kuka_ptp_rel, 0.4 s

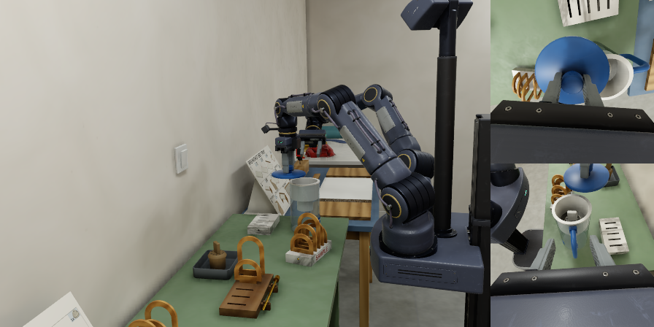R joints 38 35 13 63 21 103 -120, 470 -347 270, -9 81 -58, 99 11 0, 56. L joints -41 54 1 55 -16 85 34, 493 -118 258, 0 0 -100, -18 -98 0, 32. Torso joints 512. Base. Camera -6 1495 628, 38 -91 -20, -93 -37 -5

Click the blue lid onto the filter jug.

R: PTP_REL {A1 -0.05, A2 -0.01, A3 0.00, A4 0.02, A5 -0.01, A6 -0.04, A7 0.05}
L: PTP_REL {A1 -7.13, A2 4.67, A3 -1.90, A4 -7.01, A5 3.09, A6 3.49, A7 18.39}
L: GRIP(0.4)
